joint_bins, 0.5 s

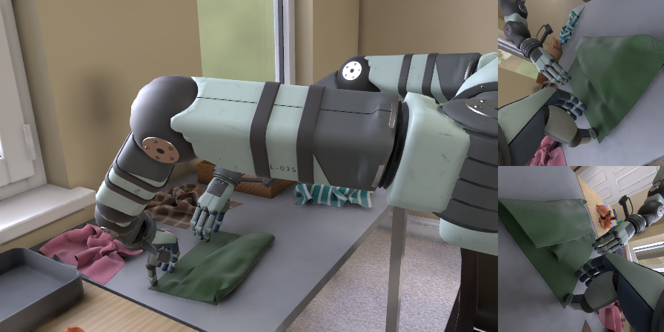R joints 94 7 29 48 -16 -42 -99, 623 -41 753, 25 8 -96, -17 99 3, 33, tips 12 17 104, 18 62 105, 3 62 105, -11 63 102. L joints 102 22 28 70 -9 -30 -95, 596 137 753, 15 -1 -99, -17 99 -4, 33, tips 12 -16 104, 18 -62 105, 3 -62 105, -11 -62 102. Torso joints 646. Base. Camera 13 657 1223, 55 -77 -33, -82 -57 -4

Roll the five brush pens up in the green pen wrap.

123 126 130 118 128 124 128 104 128 128 128 128 128 128 128 128 128 128 128 128 125 127 129 123 128 126 129 102 129 127 129 128 128 128 128 128 128 128 128 128 128 128 128 128
